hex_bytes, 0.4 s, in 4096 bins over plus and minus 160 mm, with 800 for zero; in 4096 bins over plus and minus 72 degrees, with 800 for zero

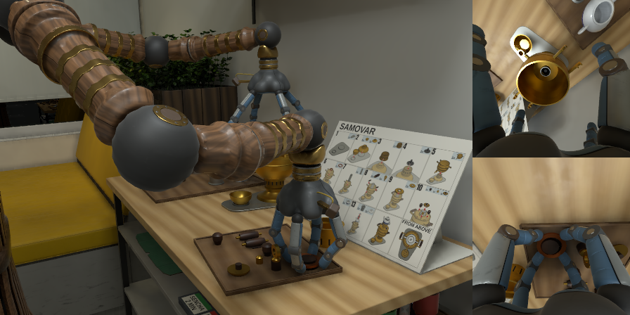R 138 426 880, 0 100 0, -89 0 46, 54, tips 0 -36 178, 37 0 178, 0 37 178, -36 0 178. L 100 213 1398, 0 100 0, -45 0 89, 195, tips 0 110 179, 142 0 161, 0 -110 179, -144 0 159. Base. Camera 451, -1 22 98, 100 4 0

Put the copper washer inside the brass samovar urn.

7EA80E75D800800800CC78008008008008008008008008008008008007FB8087E581D8098001268007678008128007E88008907FE7F28017FA800800800
